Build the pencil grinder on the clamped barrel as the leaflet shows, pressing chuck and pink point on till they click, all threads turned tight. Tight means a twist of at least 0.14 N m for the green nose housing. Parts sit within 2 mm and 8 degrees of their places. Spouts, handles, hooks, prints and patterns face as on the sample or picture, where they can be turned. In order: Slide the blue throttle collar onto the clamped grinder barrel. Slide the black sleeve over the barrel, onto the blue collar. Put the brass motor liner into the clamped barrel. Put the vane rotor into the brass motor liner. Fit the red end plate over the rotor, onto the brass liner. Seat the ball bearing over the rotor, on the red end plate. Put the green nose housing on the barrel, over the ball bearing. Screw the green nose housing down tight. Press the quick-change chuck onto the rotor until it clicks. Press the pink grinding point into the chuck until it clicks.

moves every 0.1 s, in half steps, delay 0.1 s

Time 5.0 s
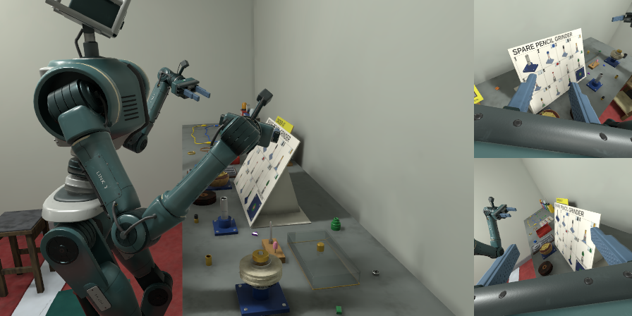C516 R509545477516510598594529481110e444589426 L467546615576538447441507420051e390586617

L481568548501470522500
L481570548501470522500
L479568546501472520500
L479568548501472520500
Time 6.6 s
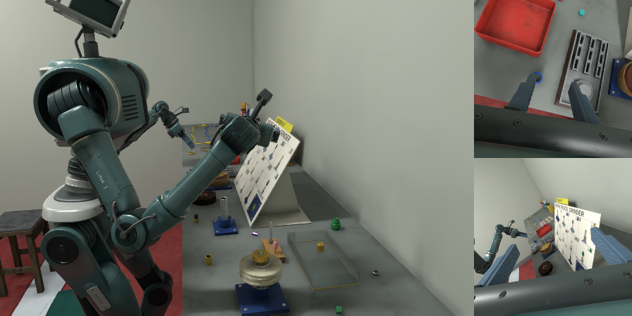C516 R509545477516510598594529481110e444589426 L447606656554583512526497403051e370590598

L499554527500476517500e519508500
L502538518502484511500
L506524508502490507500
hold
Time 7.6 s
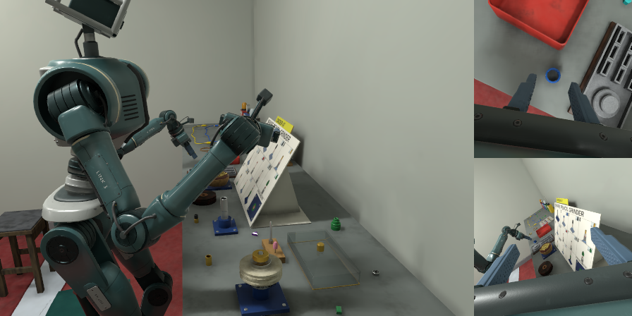C516 R509545477516510598594529481110e444589426 L447616660544588519539500408051e374591599

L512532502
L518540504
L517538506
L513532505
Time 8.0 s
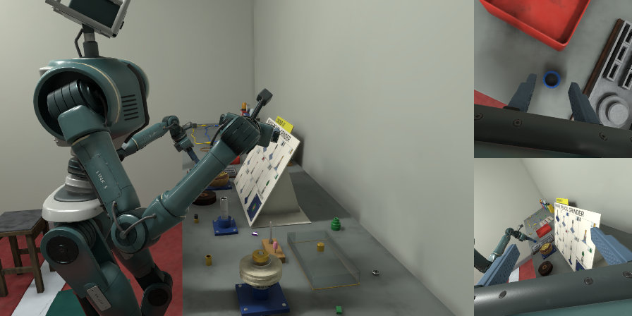C516 R509545477516510598594529481110e444589426 L451624661544588519539500408051e376593598

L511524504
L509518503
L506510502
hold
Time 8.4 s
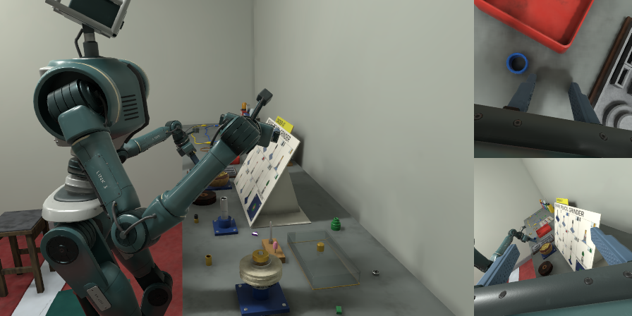C516 R509545477516510598594529481110e444589426 L452628662544588519539500408051e378593598

hold
hold
L496492499
L490484499
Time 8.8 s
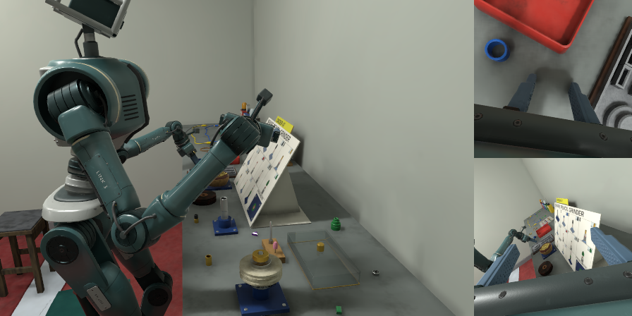C516 R509545477516510598594529481110e444589426 L452628662544588519539500408051e377593598

L485472505
L481462519499500497500e494494511
L479462539
L482468557501498498500
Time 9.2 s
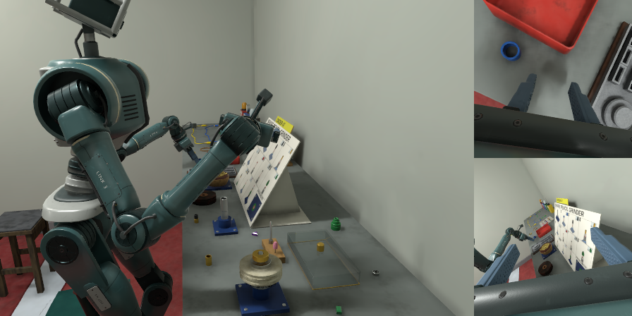C516 R509545477516510598594529481110e444589426 L448621666545587519539499408051e376591601

L487478561501498498500
L492490552501500498500
L499500532
L503506516
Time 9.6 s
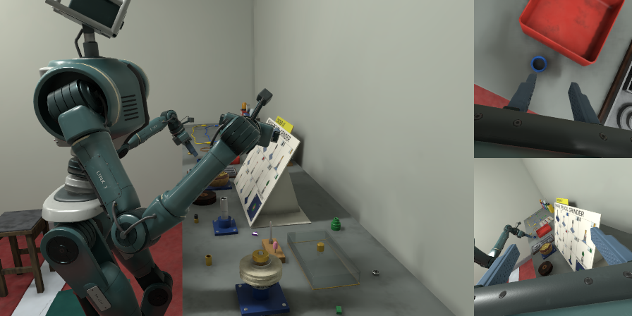C516 R509545477516510598594529481110e444589426 L447618676546587519540499408051e378588608

L504506506
hold
hold
hold
L500502511
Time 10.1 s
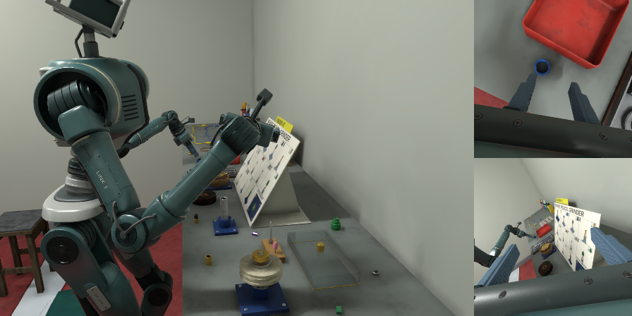C516 R509545477516510598594529481110e444589426 L447619677546587519540499408051e378588608

L503504522
L508512531
L514522533
L517530523502500501500e526502509
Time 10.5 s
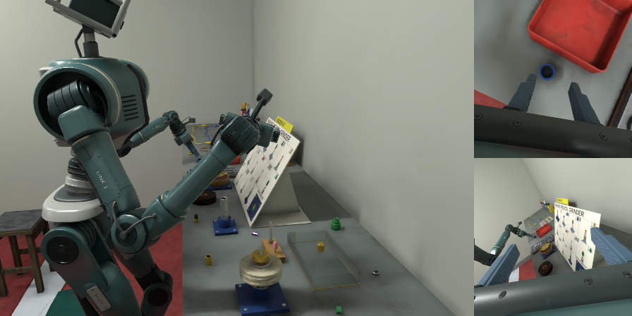C516 R509545477516510598594529481110e444589426 L448621682546587519540499408051e381587612

L519534513
L517532506
L513522507
L508512503
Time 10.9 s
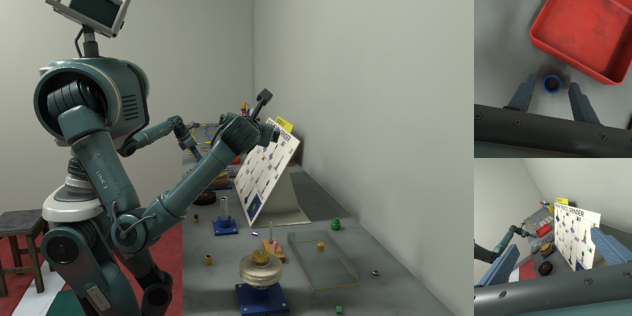C516 R509545477516510598594529481110e444589426 L452627685546587520540500408051e385587613

L502504501
hold
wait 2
L500500500500500500460
L500500500500500500460
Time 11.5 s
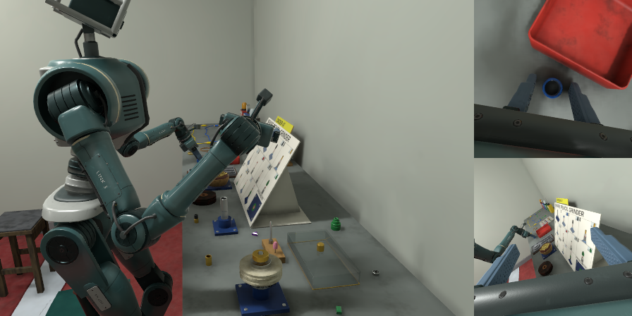C516 R509545477516510598594529481110e444589426 L453628685546587520540500408051e386587613

L500500500500500500460
L500500500500500500460
hold
hold
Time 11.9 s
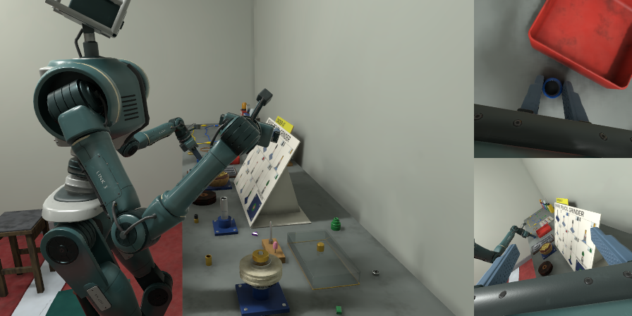C516 R509545477516510598594529481110e444589426 L453628685546587520540500408029e386587613

hold
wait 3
L501488498500502500500
L502476494500506500500
L512462479500512500500
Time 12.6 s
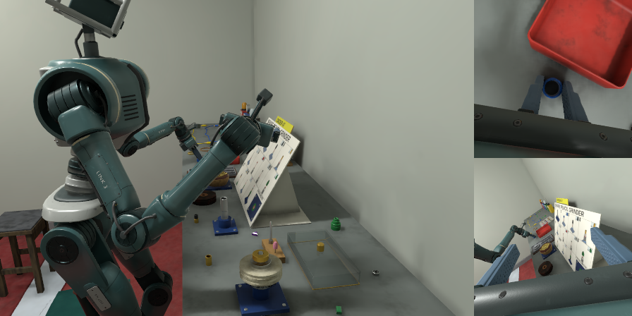C516 R509545477516510598594529481110e444589426 L453626685546587519538500407029e385587613

L524452458500518500500
L537450437500522500500e497502497
L545454423500524500500e502506494
L550458414498524499500e504506495
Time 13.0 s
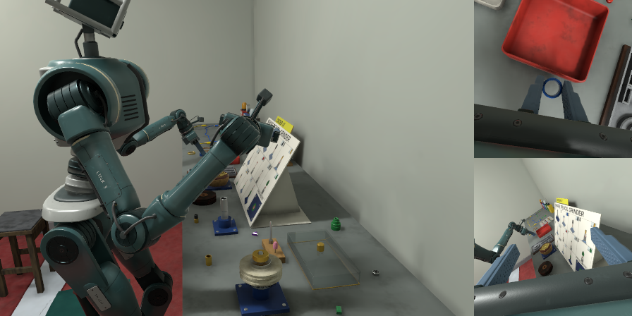C516 R509545477516510598594529481110e444589426 L460615672549587512523501403029e384587613

L551462412498524499500e507504498
L550462414498524499500e511502500
L549462411498524499500e516502504
L549462411500524500500e521500507
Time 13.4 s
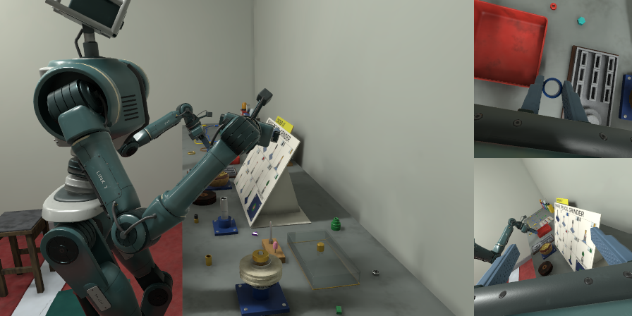C516 R509545477516510598594529481110e444589426 L471607653550586503506500400029e386588613

L548464413500524500500e524500509
L547464411498524499500e526498509
L541468409498524499500e529498508
L536468405500524500500e530500506
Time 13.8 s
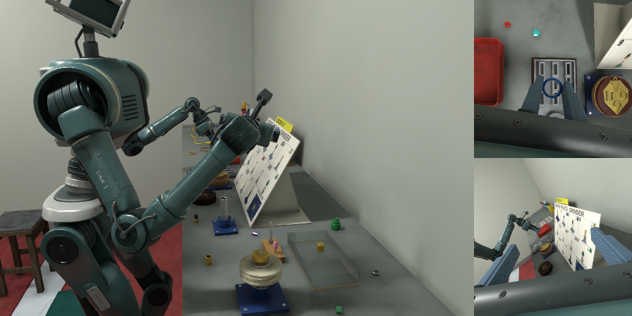C516 R509545477516510598594529481110e444589426 L481599634550587494488500401029e392587615

L533470403500524500500e532500505
L529474400498526499500e535502504
L526478399498526499500e535502502
L520478397498526499500e536502500
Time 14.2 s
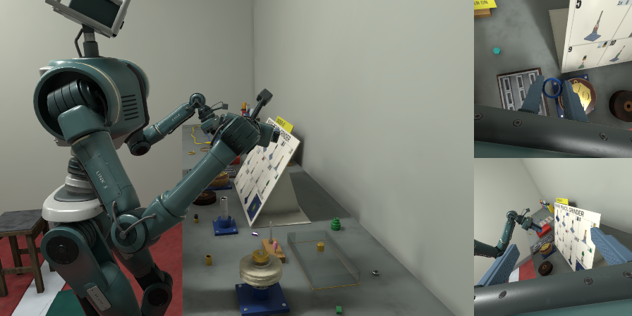C516 R509546477516510598594529481110e444589426 L488594612548586485469500405029e400587616

L516480397500524500500e537500503
L513484394500524500500e533488516
L508488395498526499500e533488514
L502490394498526499500e539500497
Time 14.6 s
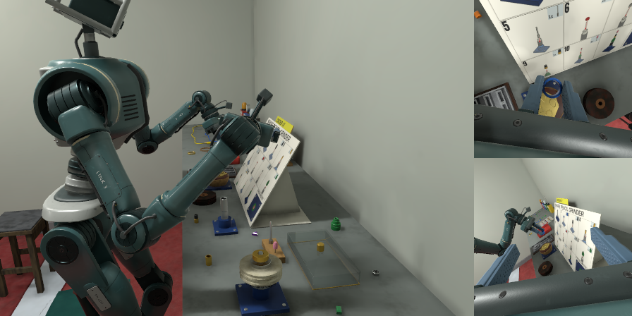C516 R509545477516510598594529481110e444589426 L491590589544586476452500412029e407586618

L498490393498524499500e545506486
L496492392498524499500e547494498
L493496395498524499500e547494493
L488498396500524500500e550508473
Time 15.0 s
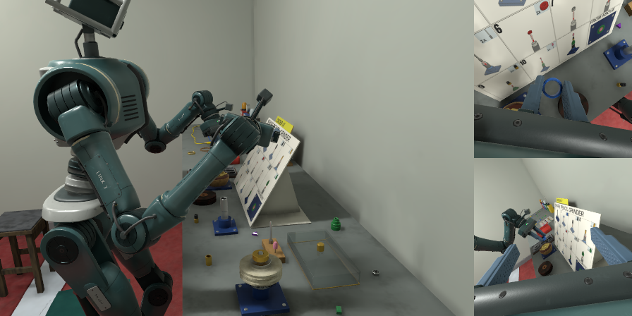C516 R509545477516510598594529481110e444589426 L490589566539586468437500422029e418586616

L487498393500524500500e555504471
L487498395500524500500e557498476
L486500397498522499500
L487500395498522499500e558502457
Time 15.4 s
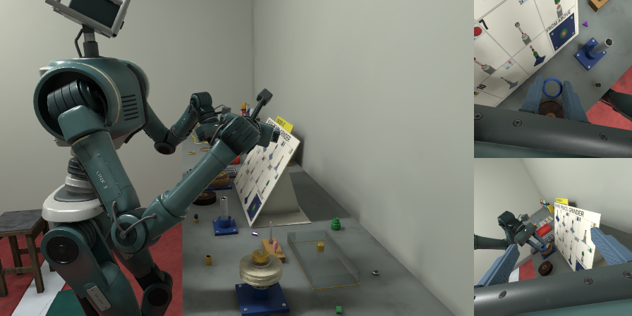C516 R509545477516510598594529481110e444589426 L487588542533586462424500435029e430587609

L487500395498524499500e562494457
L487502395500526500500e556498446
L487508400499524502500
L491518414498522499500
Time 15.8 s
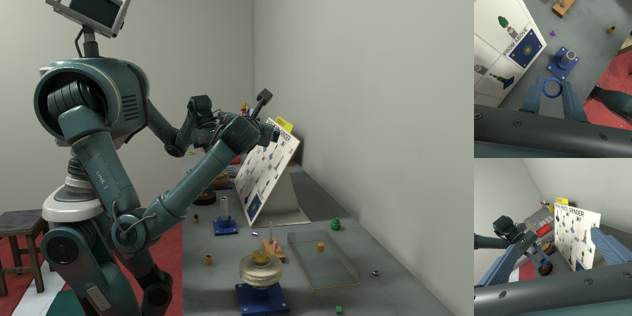C516 R509545477516510598594529481110e444589426 L484589519526586456414500449029e442586597

L493528432498520499500
L497528461500514500500
L500524483500508500500
L501514496
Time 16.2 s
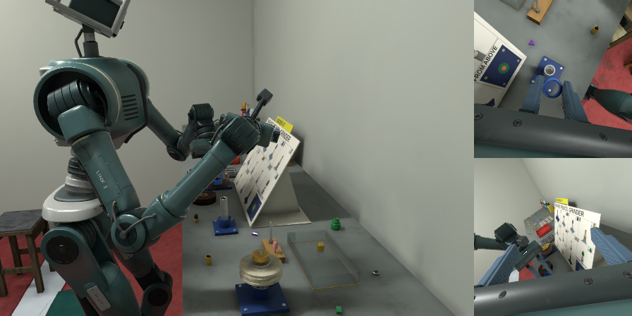C516 R509545477516510598594529481110e444589426 L484595509521586453409500459029e444588592

hold
hold
hold
L509510486
L518518474
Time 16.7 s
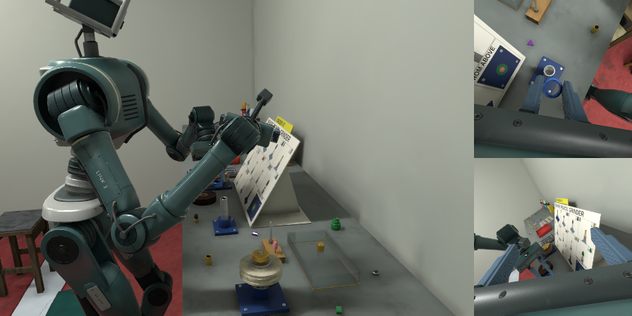C516 R509545477516510598594529481110e444589426 L484595509521586453409500459029e444588591

L520520473
L516520480
L509522486
L505520493
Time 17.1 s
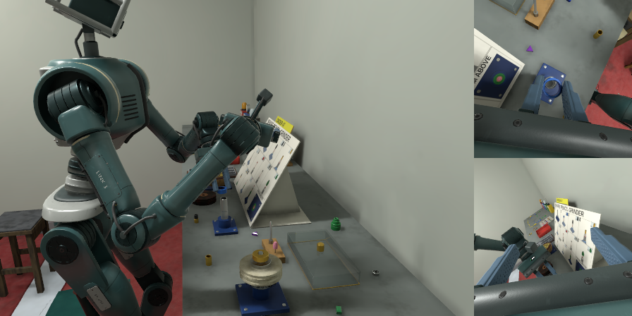C516 R509545477516510598594529481110e444589426 L487600504521586453409500460029e444588588

L503516497
L502514501
L500512500
L500510500
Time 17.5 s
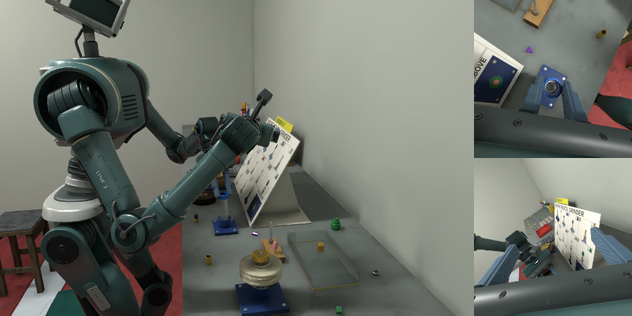C516 R509545477516510598594529481110e444589426 L488603503521586453409500460029e443589588

L499508502500502500500
hold
hold
hold
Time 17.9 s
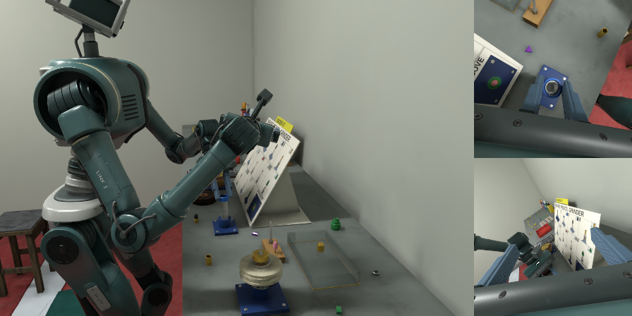C516 R509545477516510598594529481110e444589426 L488605503521585452408500460029e443589588

L500508500
L500518500
L499528502e484510498
L499534502e481512500
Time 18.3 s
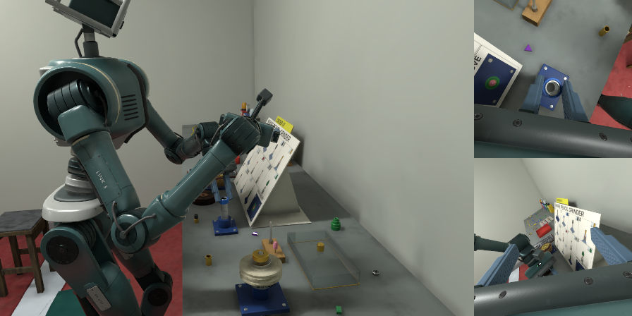C516 R509545477516510598594529481110e444589426 L488608503521586453408500460029e441590588

L499538502
L500538500
L500534500
L500528500
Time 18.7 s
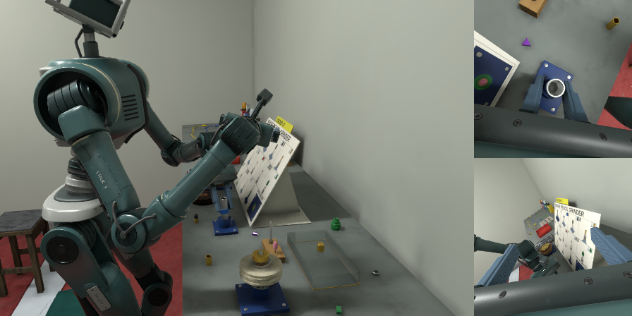C516 R509545477516510598594529481110e444589426 L488616503520586453408500460029e438592589

L500522500
L500516500
hold
hold
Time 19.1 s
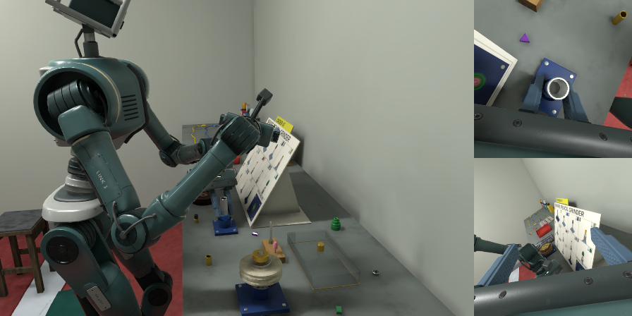C516 R509545477516510598594529481110e444589426 L488619503521586453408500460029e437592589

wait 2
L500500500500500500512
hold
L500500500
hold
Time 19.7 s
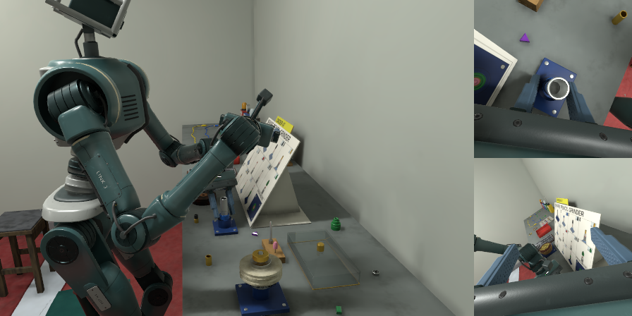C516 R509545477516510598594529481110e444589426 L488619503521586453408500460041e437593589

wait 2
R500506489497504501460 L498492506500498500500
R499514478494508504460 L493484513500496500500
R498524465492512506460 L484480528502494501500
R496532452491516507460 L471482545502492501500
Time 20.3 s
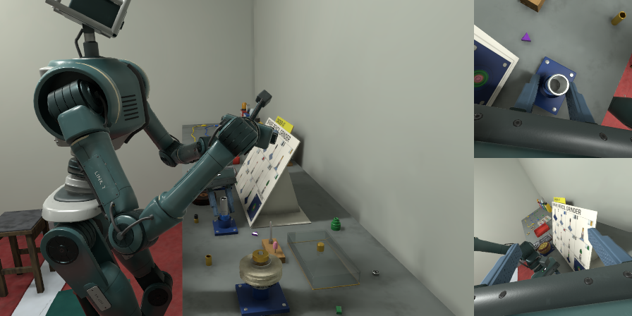C516 R509547474520514597592530477093e441590423 L487617505522586453409500458041e436592592

R495542437488520510460 L459492560500490500500
R495550426483524513468e451502465 L452502570500488500500
R495552420480528514500e448500467 L448510573501488503500
R495552420482528515500e448498468 L449514571501490503500
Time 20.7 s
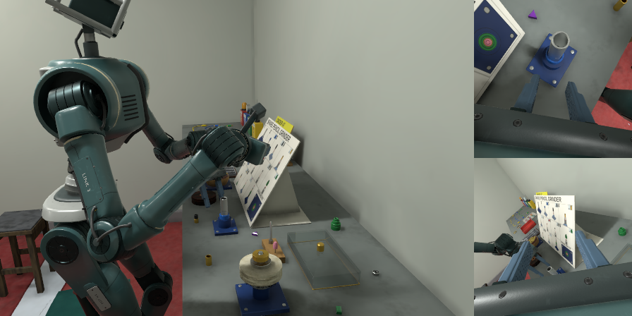C516 R508557459534526590584534458057e430590416 L478616519525586456413500451041e424591606

R495554420482526515500e448496473 L454514562502490501500
R495554420483526513500e451496476 L462514552502492501500
R494552417483528513500e452494479 L474510537500494500500
R494552417482528515500e456494480 L485506524
